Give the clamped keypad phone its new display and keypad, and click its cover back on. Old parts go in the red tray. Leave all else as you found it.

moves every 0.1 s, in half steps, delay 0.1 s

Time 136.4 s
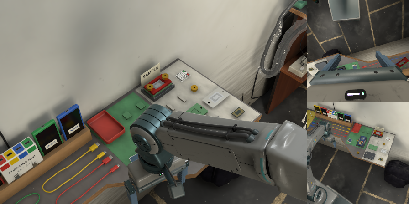C549 R501690351500600500413500451110e565601301

hold
B504500497
B514500488
B527499476
R500502506 B540499463
B551498455
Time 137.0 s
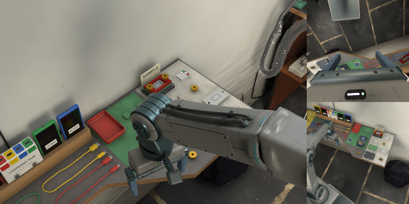C549 R501690365500600501410500457110e562601311

B559497450
B563497446
B564497446
B562497448
B556497452
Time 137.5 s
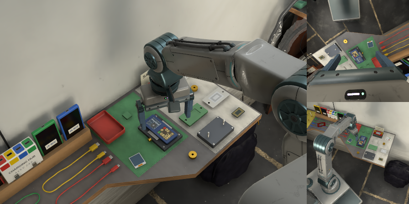C549 R507690406500600500404500473110e558601338

B547498460
B536499471
B523499482
B510500492
R500498496
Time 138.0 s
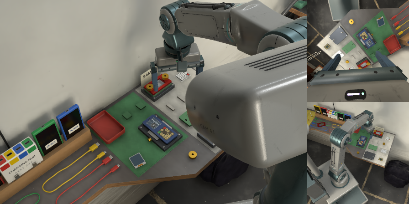C549 R515691433500600500401500485110e558601363

hold
hold
hold
hold
R493508497500488500460
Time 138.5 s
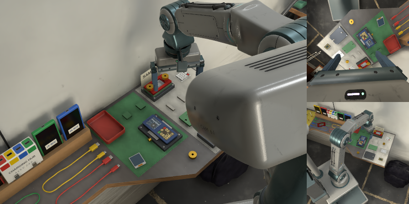C549 R515690432500600500401500484110e558601363

R481518495500472500460
R464534488500452500468
R451548483500438500500
R451566483500436500500
R460576486499446502500
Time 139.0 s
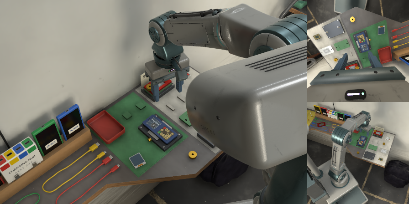C549 R505701429501600500417501444063e553603368

R478572491499468502500
R491558494500486500500
R498540499
R500524500
R502510501
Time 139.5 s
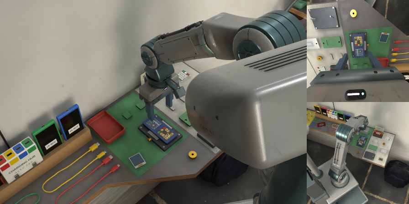C549 R502714428501600500426500432063e550606375

hold
hold
R500500500
R498500499
R495506496
R494514493
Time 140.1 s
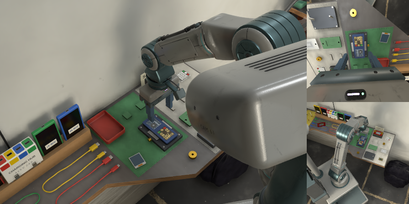C549 R502715428500600500426500432063e549606375

R496526494499500502500
R499536497
R500550500
R500558500
R502556501
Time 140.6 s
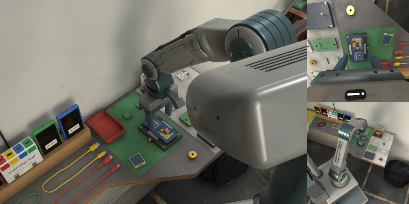C549 R501724427500600500426499432063e547608379

R503546499
R500530500
R500518500
R500508500
hold
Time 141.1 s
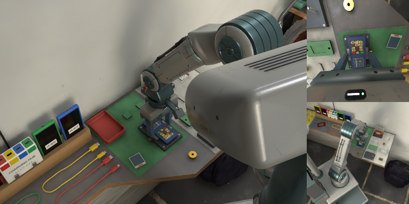C549 R501734427500600500426500432063e544612384

hold
R500500500500500500471
hold
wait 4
R500494500
R500490500
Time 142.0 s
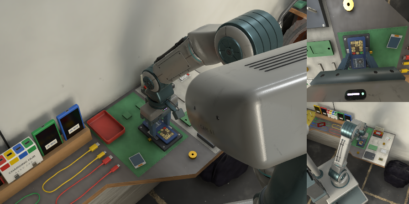C549 R501734427500600500426500432048e543612384

R500484500
R500478500
R500484500
R499490502
R500490500
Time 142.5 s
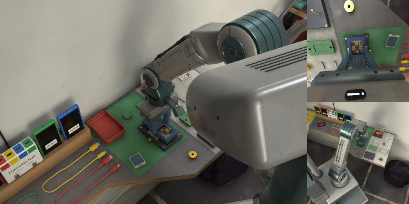C549 R501731427500600500426500432048e544611383

R502490501
hold
hold
hold
R502500490500488500500
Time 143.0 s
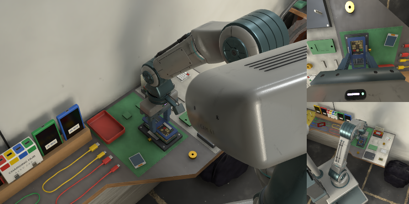C549 R501729428500600500426500432048e545610382

R505500481500474500500
R509498465502456501500
R514498448500440500500
R518498432500430500500
R520500422500426500500
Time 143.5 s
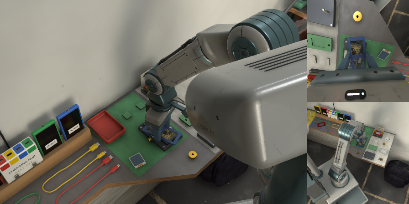C549 R504729419500600500455500410048e548608379

R521500418500426500500
R520498422500428500500
R517498434500430500500
R515502446500436500500
R509514465498454499500
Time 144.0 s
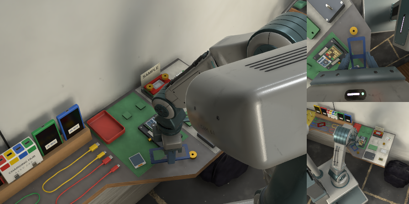C549 R509729399500600500520500402048e554603369

R505526481498474499500
R501538492500488500500
R499542497
R500534500
R500524500
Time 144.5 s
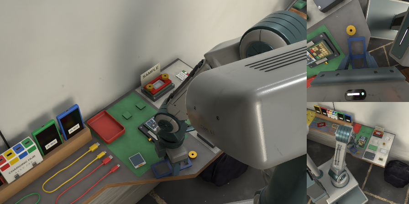C549 R510737396500600500537500407048e552605373

hold
hold
hold
R502500501500500500510
hold
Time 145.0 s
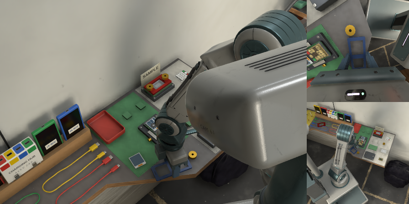C549 R510739396500600500537500407049e550606375

hold
R500500500
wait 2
R500486500
R500470500
R499454502500504500500
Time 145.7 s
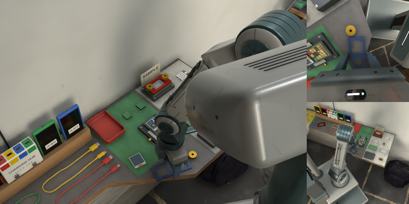C549 R510737396500600500537500407058e551605374

R497450507500508500500
R492466525500528500500
R485486544498548499486
R477498568498564499500
R471500585500574500500
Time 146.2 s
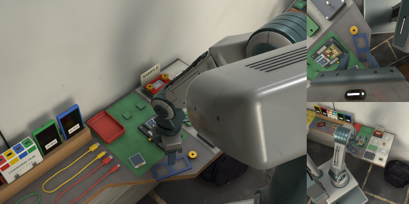C549 R507729402500600500512500401044e554603370

R468500593500578500500
R468502593500578500500
R469502589500576500500
R473502580500574500500
R482500557502558501500
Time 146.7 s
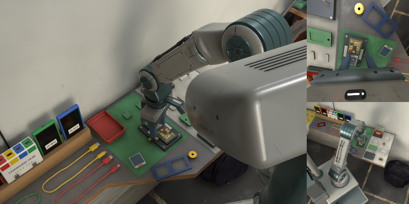C549 R499729426500600499445499416044e546610382

R489500534502540501500
R496498516500520500500
R498500506500506500500
hold
hold
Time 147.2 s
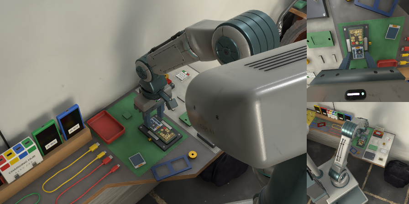C549 R497729432500600500426500433044e542613385

hold
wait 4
R501508498
R501516498
R501522498
R500520500
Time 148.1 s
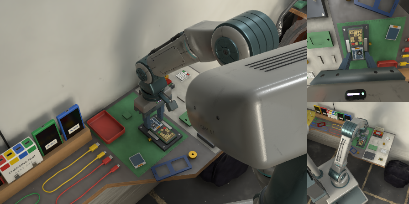C549 R497731432500600500426500432044e542614386

R500512500
hold
hold
R500500500500500500489
hold
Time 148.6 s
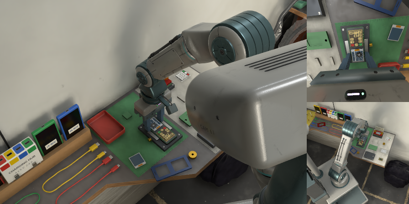C549 R497733432500600500426500432044e541614387

R500500500500500500495
hold
R499500497
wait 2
R498488499
R496476499
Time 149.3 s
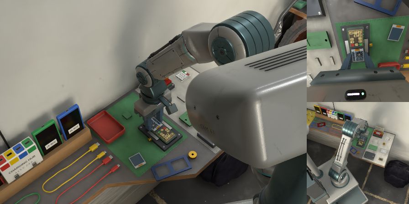C549 R497733432500600500426500432036e541614387

R482474502500500500500
R465482506
R436492509
R415496509
R401500512
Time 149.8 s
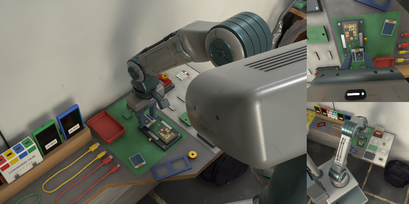C549 R489729433500600500426500432036e538615387

R396502513499500502500
R396502513
R401500512
R418502511
R441504507
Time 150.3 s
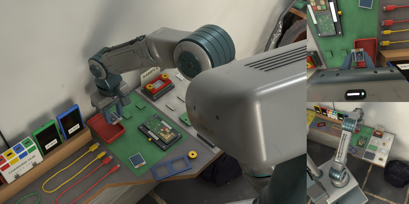C549 R463729436500600499426499432036e524626392

R469508503499502502500
R488510502
R499508502
hold
hold
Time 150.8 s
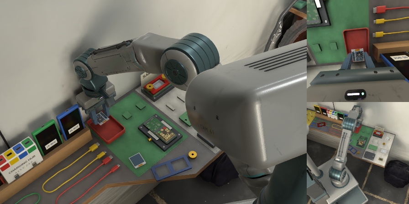C549 R454731437499600499426499433036e518632393

hold
R500506500
R498512499500498500500
R498522499
R499528497
R501526498
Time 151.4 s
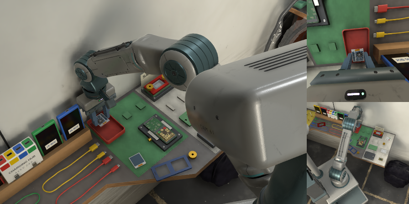C549 R454733437499600499426499432036e518633394

R500518500
R500508500
hold
hold
R500500500500500500510
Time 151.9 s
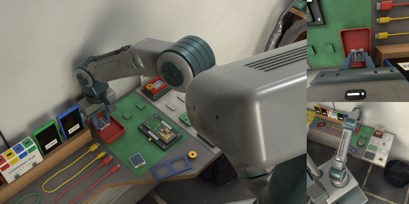C549 R454737437499600499426499432036e517635395

R500500500500500500504
hold
R502500501
hold
hold
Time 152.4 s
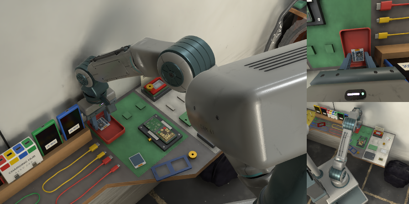C549 R454737437499600499426499432040e517635395

R500498500
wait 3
R500486500
R500470500
R506460496
R517464490500502500500
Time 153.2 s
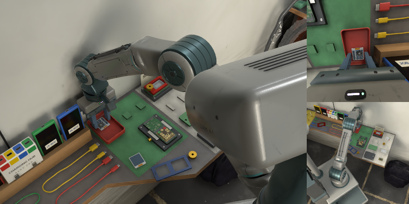C549 R454734437499600499426499432040e517633394

R536476473500506500500
R554490455500508500504
R571498435501512498500
R576498422501516498500
R572498415501518498500
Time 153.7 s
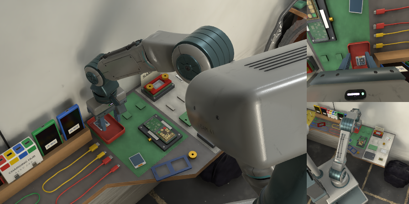C549 R465729428499600500423499437044e525622387

R567498412501518498500
R558500413499516497500
R549502420498512499500
R535510445
R520520467500504500500
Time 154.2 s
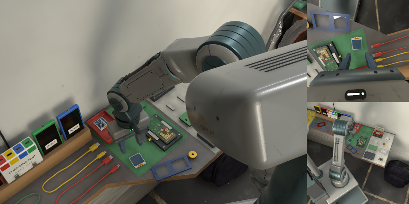C549 R481729406500600500414500449044e535610373

R508524486
R501522496
R500512500
hold
hold
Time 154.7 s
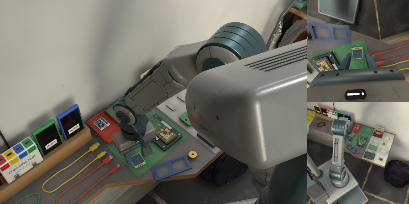C549 R484734402500600500413500451044e534610372

hold
R501508503
R501518503
R501522503
R500520500
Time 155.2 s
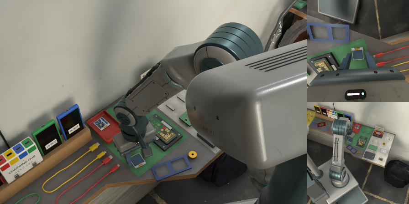C549 R484737402500600500413500451044e533611373

hold
hold
hold
R500500500500500500489
hold
hold
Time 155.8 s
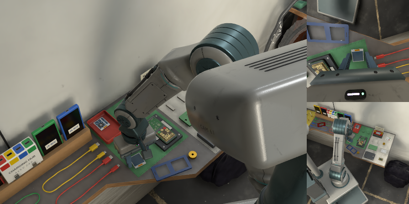C549 R484739402500600500413500450044e531612374

R502500501500500500495
hold
hold
hold
R500488500
R500472500
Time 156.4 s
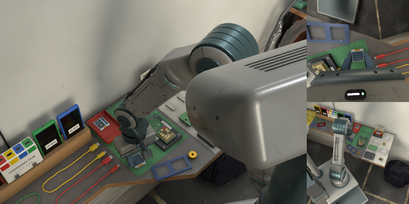C549 R484739402500600500413500450036e531612374

R499456502
R502452507500498500500
R510466523498494499500
R519484544500490500500
R529496567500486500500
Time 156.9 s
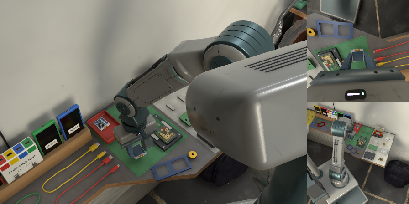C549 R486729405500600500415500448036e537609371

R535500585500482500500
R541500593500480500500
R539502591502482501500
R532504573502486501500
R523508552502490501500
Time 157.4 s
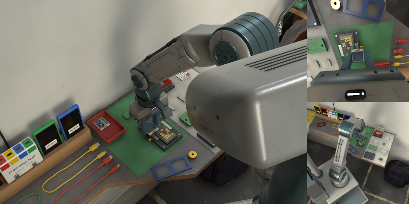C549 R495729428499600500425500434036e541612383

R511514526501494498500
R503514508
R500510500
hold
hold
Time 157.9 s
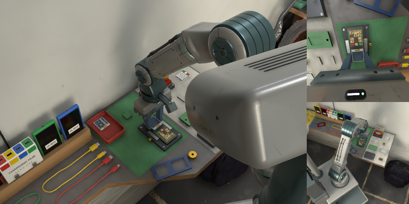C549 R497732432500600500426500432036e541614386

hold
R500502500
R502506501499500502500
R502510501
R500510500
R500506500
hold
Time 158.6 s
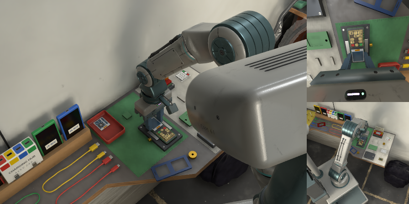C549 R497734432499600500426500432036e541614387

hold
R500500500500500500510
R500500500500500500508
hold
R502498501
hold
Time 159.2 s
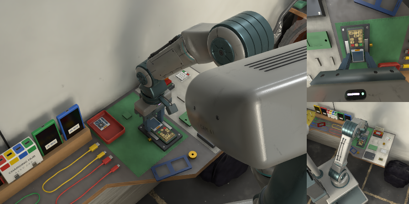C549 R497734432500600500426500432044e541614387

hold
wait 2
R500490500
R501480498
R508474490
R518478481
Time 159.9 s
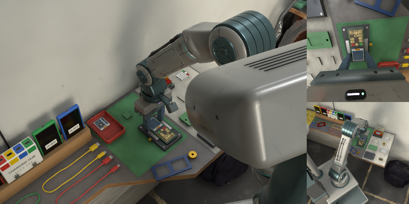C549 R497731432499600500426500432044e541613386

R530488467
R538496459
R534498464
R522498476
R511500489
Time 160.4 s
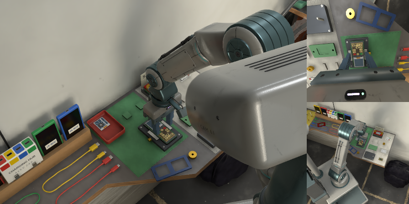C549 R504728424499600500426500432044e547608379

hold
hold
hold
R500510500
R500518500501500498500
R500522500
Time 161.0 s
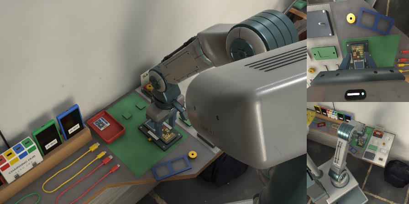C549 R506729423499600500426500432044e547608378

R500520500
R501514498
hold
hold
R500498500500500500486
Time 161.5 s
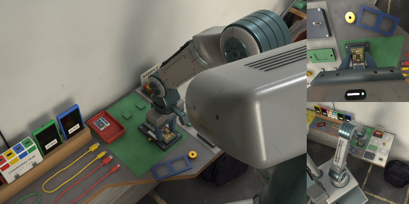C549 R506733422500600500426500432044e545609380

hold
hold
hold
hold
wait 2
R500500500500500500495
